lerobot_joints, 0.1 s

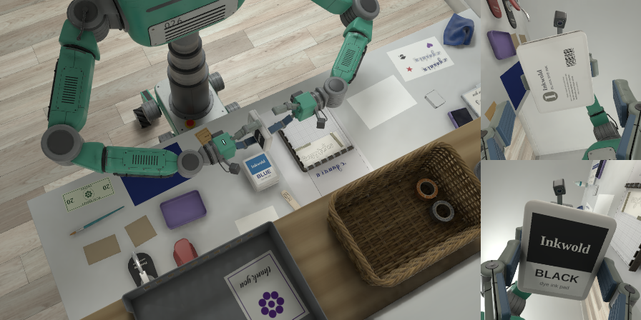R joints 74 39 90 100 0 -29 -15, 498 1 208, 0 100 0, 0 0 -100, 83. L joints 59 45 110 103 -24 -37 3, 490 59 209, 0 -100 0, 0 0 100, 102. Torso joints 243. Base. Camera 970 -370 1368, -33 23 -92, 48 87 4
{"right_j1.pos": 74.1, "right_j2.pos": 39.2, "right_j3.pos": 90.3, "right_j4.pos": 100.2, "right_j5.pos": -0.4, "right_j6.pos": -29.1, "right_j7.pos": -15.5, "right_grip.pos": 72, "left_j1.pos": 59.1, "left_j2.pos": 45.5, "left_j3.pos": 110.3, "left_j4.pos": 103.1, "left_j5.pos": -24.3, "left_j6.pos": -36.8, "left_j7.pos": 3.4, "left_grip.pos": 88, "t1.pos": 242.6, "forward.pos": 0.0, "left.pos": 0.0, "turn_left.pos": 0.0}

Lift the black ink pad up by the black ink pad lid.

{"right_j1.pos": 74.1, "right_j2.pos": 39.2, "right_j3.pos": 90.3, "right_j4.pos": 100.2, "right_j5.pos": -0.4, "right_j6.pos": -29.2, "right_j7.pos": -15.5, "right_grip.pos": 61, "left_j1.pos": 59.1, "left_j2.pos": 44.1, "left_j3.pos": 109.9, "left_j4.pos": 102.6, "left_j5.pos": -24.3, "left_j6.pos": -35.5, "left_j7.pos": 3.4, "left_grip.pos": 88, "t1.pos": 242.7, "forward.pos": -0.1, "left.pos": 0.0, "turn_left.pos": 0.0}
